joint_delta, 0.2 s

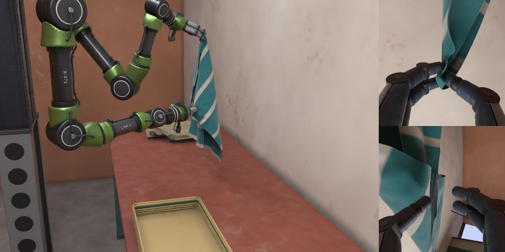R joints -25 -9 103 -21 -5 -69, 537 85 1159, 45 90 -1, -90 45 0, 29, tips 0 -24 146, 12 23 147, -12 23 146. L joints -24 31 131 -60 -108 -83, 618 128 1451, 90 -4 -44, -3 99 -17, 0, tips 0 5 142, 12 -6 145, -12 -5 144. Torso joints 807. Base. Camera 156 -1488 1539, 23 93 -28, 97 -24 0

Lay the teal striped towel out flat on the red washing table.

R491508508511469477501t500500500i500500500m500501500 Lt500486493i500512494m500511495 B500500500
